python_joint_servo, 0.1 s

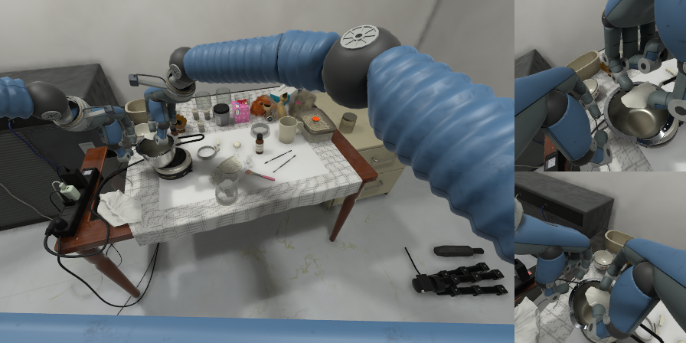R joints 97 -15 67 48 -71 -36 37, 742 363 187, -20 28 -94, 86 51 -3, 21, tips 29 39 176, 32 101 178, 11 70 109, -19 66 97. L joints 123 58 32 102 -117 -33 76, 732 463 131, 3 -14 -99, -98 -20 0, 17, tips 29 -44 176, 32 -102 178, 11 -72 102, -19 -69 90. Torso joints 64. Camera 102 8 669, 70 1 -71, 2 -100 0
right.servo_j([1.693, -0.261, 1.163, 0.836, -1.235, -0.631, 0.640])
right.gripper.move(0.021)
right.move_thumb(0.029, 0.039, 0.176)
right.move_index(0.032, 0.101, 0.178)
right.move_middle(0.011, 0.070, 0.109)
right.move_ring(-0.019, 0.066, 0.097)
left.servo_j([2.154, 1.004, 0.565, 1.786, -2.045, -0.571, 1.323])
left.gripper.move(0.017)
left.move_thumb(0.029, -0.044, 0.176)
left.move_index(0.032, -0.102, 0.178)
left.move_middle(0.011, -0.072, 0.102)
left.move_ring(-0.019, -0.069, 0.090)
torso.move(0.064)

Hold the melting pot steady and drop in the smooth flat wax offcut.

right.servo_j([1.643, -0.298, 1.128, 0.777, -1.253, -0.574, 0.646])
right.gripper.move(0.006)
right.move_thumb(0.029, 0.041, 0.175)
right.move_index(0.032, 0.097, 0.177)
left.servo_j([2.155, 1.003, 0.565, 1.786, -2.042, -0.570, 1.320])
left.gripper.move(0.002)
left.move_thumb(0.029, -0.050, 0.175)
left.move_index(0.032, -0.096, 0.176)
left.move_ring(-0.018, -0.069, 0.090)
